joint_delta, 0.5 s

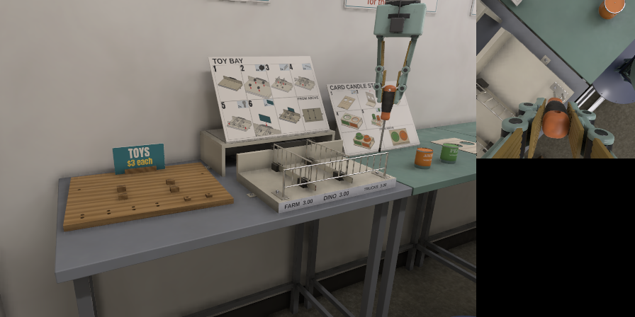R joints 47 6 132 0 41 98, 344 -336 278, 1 -1 -100, -57 82 -1, 31. Torso joints 127. Base. Camera 1182 393 411, -41 -86 -31, -90 43 0

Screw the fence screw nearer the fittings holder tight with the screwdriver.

R500483476500547499491
